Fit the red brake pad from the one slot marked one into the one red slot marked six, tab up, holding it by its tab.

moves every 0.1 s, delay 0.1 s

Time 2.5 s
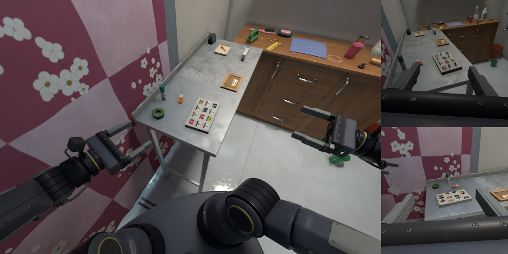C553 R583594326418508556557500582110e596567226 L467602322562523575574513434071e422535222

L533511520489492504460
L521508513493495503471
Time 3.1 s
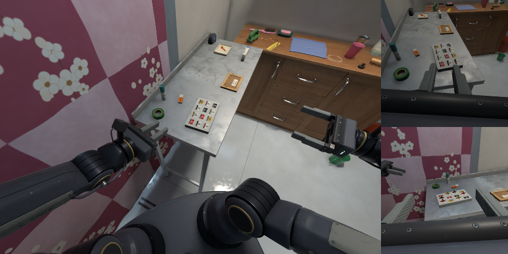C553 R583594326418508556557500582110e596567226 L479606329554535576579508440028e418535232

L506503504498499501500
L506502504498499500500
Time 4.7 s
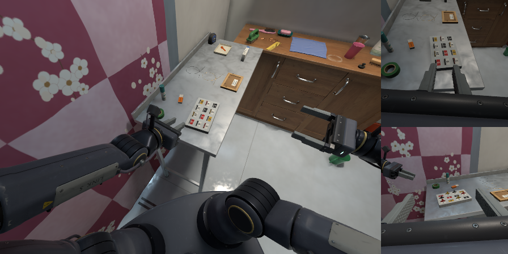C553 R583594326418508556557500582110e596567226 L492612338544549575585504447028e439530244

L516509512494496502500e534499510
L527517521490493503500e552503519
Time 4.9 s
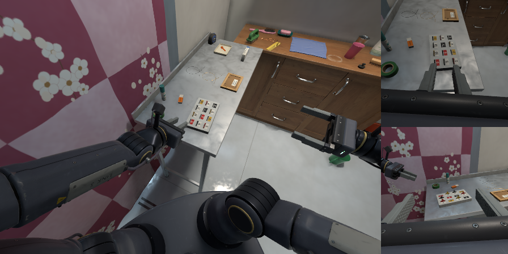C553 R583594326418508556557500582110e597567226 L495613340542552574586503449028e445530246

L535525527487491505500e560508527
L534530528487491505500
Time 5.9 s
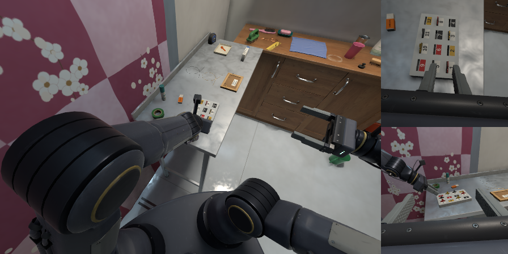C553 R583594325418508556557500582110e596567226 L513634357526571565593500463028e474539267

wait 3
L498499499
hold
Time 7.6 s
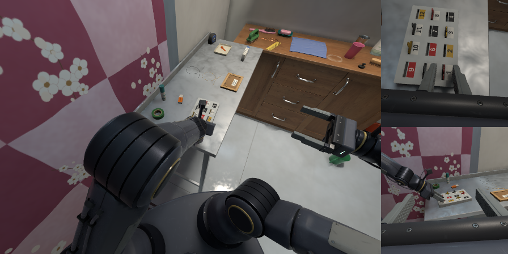C553 R583594325418508556557500582110e596567226 L518645362526571565593500463028e484547273

hold
hold
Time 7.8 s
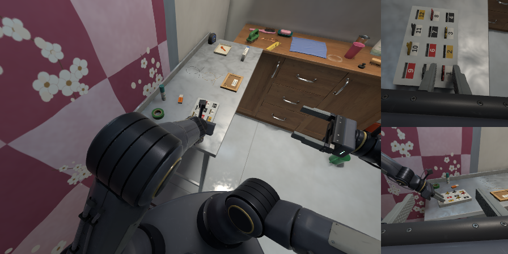C553 R583594325418508556557500582110e596567226 L518646362526571565593500463028e484547273

L499500499500500500472
hold
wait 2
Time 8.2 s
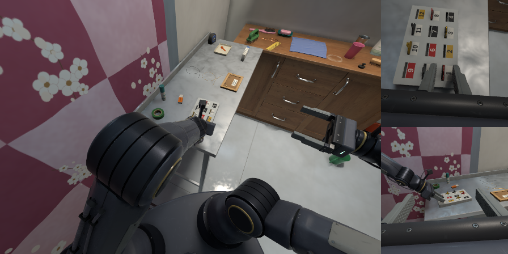C553 R583594325418508556557500582110e596567226 L518646362526571565593500463014e484547273

hold
hold
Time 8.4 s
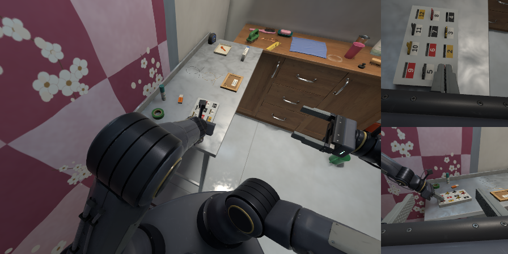C553 R583594325418508556557500582110e596567226 L518646362526571565593500463001e484547273

L499498500
L499494500
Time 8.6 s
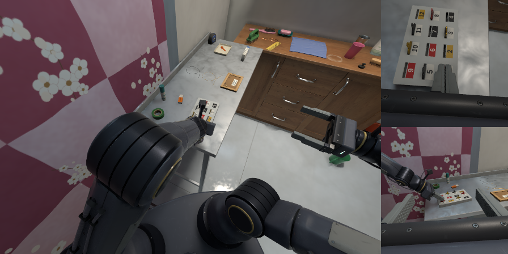C553 R583594325418508556557500582110e596567226 L518645362526571565593500463000e484547273

L499488500
L499483499
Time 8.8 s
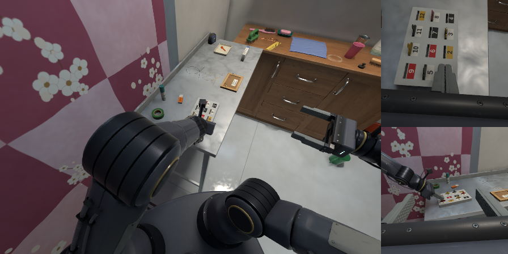C553 R583594325418508556557500582110e596567226 L518643362526571565593500463000e482546273

L499481501
L498481505e478493506
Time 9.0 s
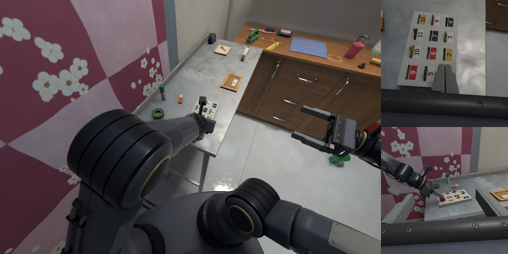C553 R583594325418508556557500583110e596567226 L518639363526571565593500463000e479544272

L496486513e477497513
L492491521e479502520
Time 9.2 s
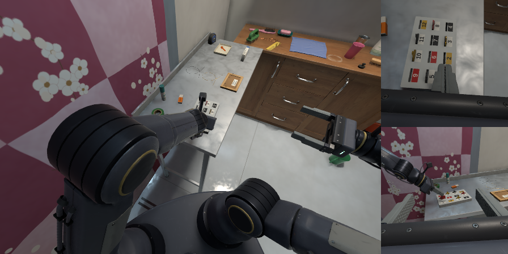C553 R583594325418508556557500583110e596567226 L518636365526571565593500463000e474543275

L491498525e483507523
L491503527500500499500e487510525
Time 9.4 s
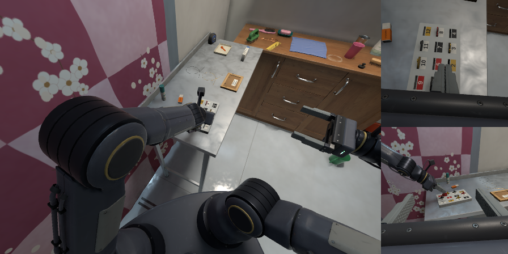C553 R583594325418508556557500582110e596567226 L516636370526571565593500463000e470544279

L493508523
L496510512
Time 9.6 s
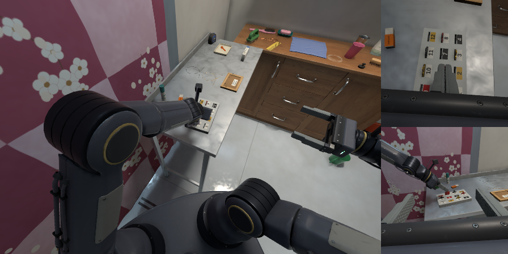C553 R583594325418508556557500582110e596567226 L514637376526571565593500463000e468547284

L498509504
L499505500
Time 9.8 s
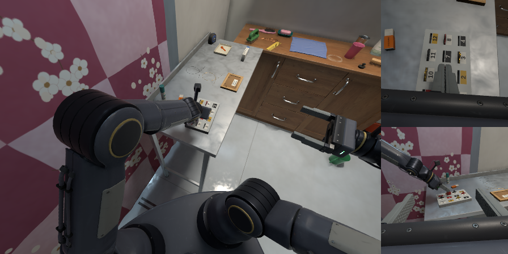C553 R583594325418508556557500582110e596567226 L514640377526571565593500463000e469548286

L499502499
hold
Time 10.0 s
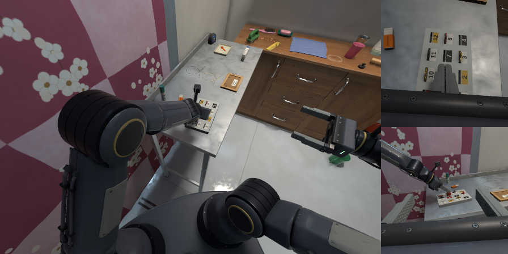C553 R583594325418508556557500582110e596567226 L514640377526571565593500463000e470548286

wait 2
L500500499
L500502499500500501500
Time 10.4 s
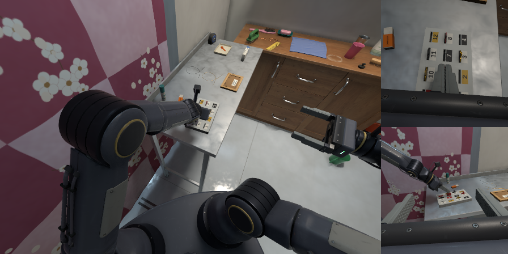C553 R583594325418508556557500582110e596567226 L514640377526571565593500463000e470548286

L500503499
L499502499
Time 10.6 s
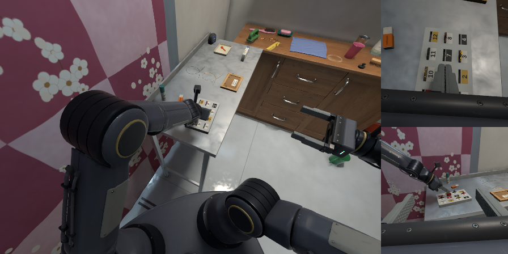C553 R583594325418508556557500582110e596567226 L514641377526571565593500463000e471549286

L499503499
L499504499
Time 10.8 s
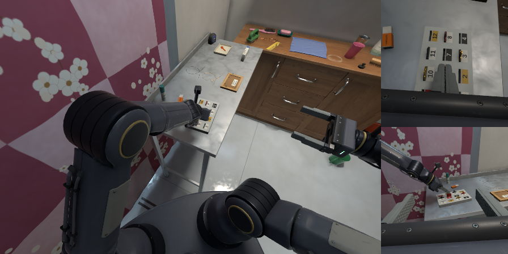C553 R583594325418508556557500582110e596567226 L514642377526571565593500463000e471549286

L499505499
L499506499
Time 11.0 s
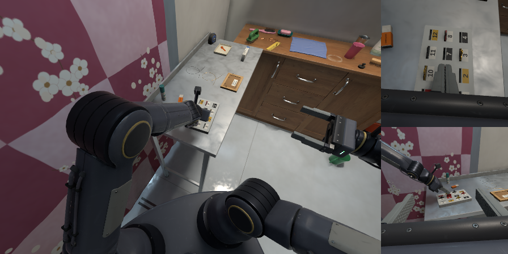C553 R583594325418508556557500582110e596567226 L514643377526571565593500463000e472549286

L499507499
L499506499
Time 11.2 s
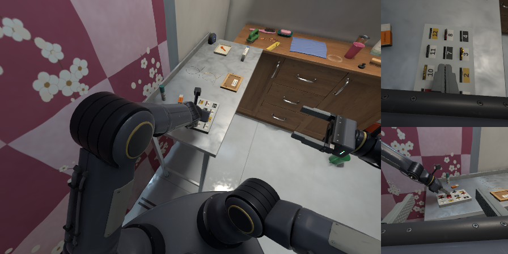C553 R583594325418508556557500582110e596567226 L514644377526571565593500463000e473550286

hold
L500500499
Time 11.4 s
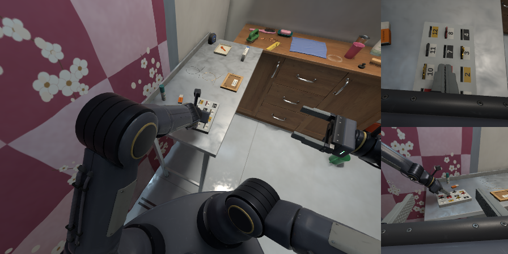C553 R583594325418508556557500582110e596567226 L514646377526571565593500463000e474551286

hold
hold
hold
